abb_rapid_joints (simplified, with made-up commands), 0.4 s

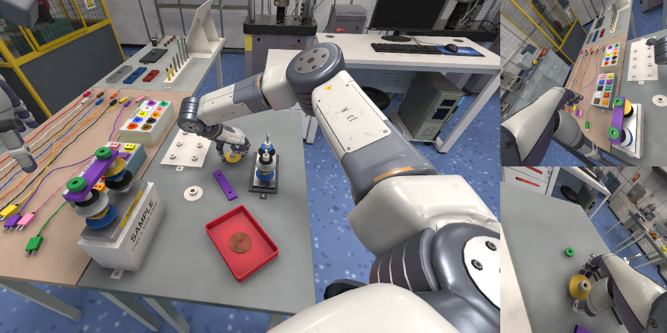R joints 99 30 -125 73 -99 91 -41, 617 -335 26, 0 -2 -100, -12 -99 2, 48, tips 15 14 125, 24 77 125, 6 78 125, -10 40 63, -21 39 56. L joints 105 29 -72 106 73 -101 73, 524 63 328, 0 0 -100, -100 0 0, 96, tips 15 12 123, 21 -106 124, 4 -106 125, -13 -107 122, -28 -104 102. Torso joints 603. Base. Head -36 45. Camera 117 -48 538, 58 -42 -70, -58 -81 0
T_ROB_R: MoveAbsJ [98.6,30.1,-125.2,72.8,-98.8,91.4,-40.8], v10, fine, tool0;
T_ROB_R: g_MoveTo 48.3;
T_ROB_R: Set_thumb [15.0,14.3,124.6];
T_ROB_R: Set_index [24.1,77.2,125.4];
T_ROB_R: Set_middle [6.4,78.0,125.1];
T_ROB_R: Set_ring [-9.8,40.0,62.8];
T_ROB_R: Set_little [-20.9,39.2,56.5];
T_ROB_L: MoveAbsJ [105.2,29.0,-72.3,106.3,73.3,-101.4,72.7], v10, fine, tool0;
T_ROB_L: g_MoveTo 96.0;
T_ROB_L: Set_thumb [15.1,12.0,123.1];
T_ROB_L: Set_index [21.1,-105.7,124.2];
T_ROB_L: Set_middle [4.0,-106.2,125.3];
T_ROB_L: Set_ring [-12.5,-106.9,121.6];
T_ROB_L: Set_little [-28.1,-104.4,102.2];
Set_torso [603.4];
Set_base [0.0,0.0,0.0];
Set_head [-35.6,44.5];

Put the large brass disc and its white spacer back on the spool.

T_ROB_R: MoveAbsJ [105.3,33.5,-124.1,77.8,-97.4,96.4,-42.6], v150, fine, tool0;
T_ROB_R: g_MoveTo 33.6;
T_ROB_R: Set_thumb [16.1,28.6,123.2];
T_ROB_R: Set_index [22.8,67.3,124.3];
T_ROB_R: Set_middle [6.3,71.5,124.0];
T_ROB_R: Set_ring [-9.8,40.0,58.6];
T_ROB_R: Set_little [-20.0,40.0,54.1];
T_ROB_L: MoveAbsJ [105.2,29.0,-72.3,106.4,73.3,-101.4,72.8], v10, fine, tool0;
Set_base [-0.1,0.0,0.0];
